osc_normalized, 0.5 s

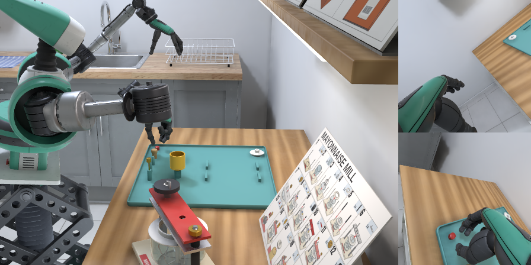R 412 35 51, -1 1 -100, 93 36 -1, 22, tips 15 28 124, 23 66 125, 6 66 125, -10 40 66, -21 39 60. L 529 395 293, 0 1 -100, -94 34 1, 96, tips 15 12 123, 21 -106 124, 4 -106 125, -13 -107 122, -28 -104 102. Base. Camera 106 -1458 640, 28 90 -35, 96 -29 0

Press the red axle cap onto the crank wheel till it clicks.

[-0.004, 0.075, -0.031, 0.001, -0.004, -0.015, 0.53, 0.000, 0.000, 0.000, 0.000, 0.000, 0.000, 0.000, 0.000, 0.000, 0.000, 0.000, 0.000, 0.000, 0.000, 0.000, 0.000, 0.000, 0.000, 0.000, 0.000, 0.000, -1.00, 0.000, 0.000, 0.000, 0.000, 0.000, 0.000, 0.000, 0.000, 0.000, 0.000, 0.000, 0.000, 0.000, 0.000, 0.000, 0.000, 0.000, 0.000]
